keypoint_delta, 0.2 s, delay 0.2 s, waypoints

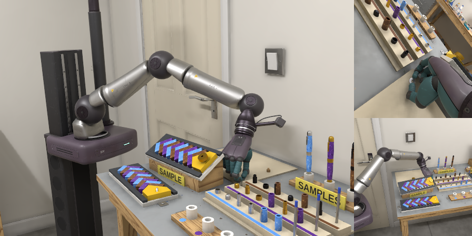R 171 433 1043, 0 100 0, -56 0 -83, 5, tips 17 32 107, 19 60 108, 6 44 67, -10 40 59, -21 40 54. Base. Camera 1295, -1 22 98, 100 4 0

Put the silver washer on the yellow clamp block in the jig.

R500490500498500497503500505t501504499i501496498m500501498r500501499l500501499 B500499500
